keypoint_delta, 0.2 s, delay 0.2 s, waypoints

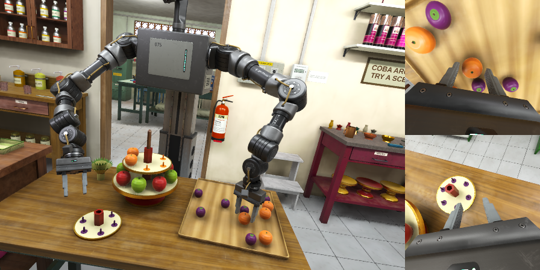R -388 481 722, 33 74 -58, -87 0 -49, 47. L 238 535 779, 0 100 0, -76 0 65, 59. Base. Camera 578, 4 29 96, 99 -13 0

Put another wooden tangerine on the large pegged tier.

R500500500 L500521500500499499500499499 B501500500
